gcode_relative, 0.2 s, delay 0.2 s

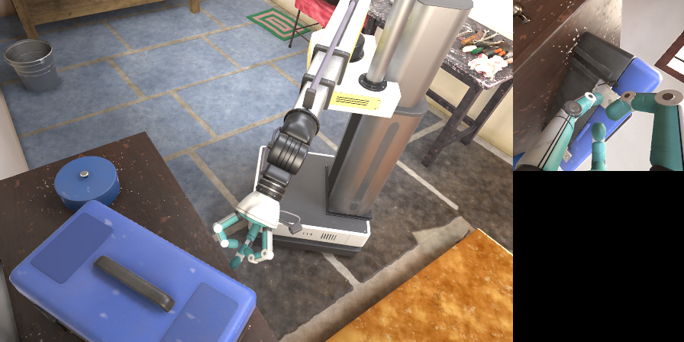R 288 822 132, 31 76 -57, 22 52 82, 9, tips 0 0 147, 16 9 109, -16 9 108. Camera 264 1164 823, 1 -65 -76, -99 -11 9

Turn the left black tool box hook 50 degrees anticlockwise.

G91 G1 X-9.7 Y-23.3 Z2.4 A0.7 B-0.3 C0.0 S9.8
